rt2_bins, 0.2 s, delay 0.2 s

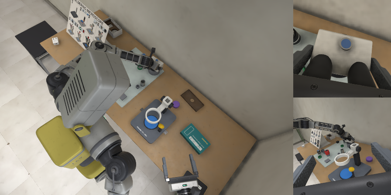R 253 -348 360, 55 83 -7, 83 -56 -1, 110. L 658 207 99, 61 11 -79, 18 -98 0, 110. Base. Camera 45 -296 1170, 33 28 -90, 75 -65 7

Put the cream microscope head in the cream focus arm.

0 128 128 128 128 128 128 0 128 127 128 129 127 128 47 128 128 128
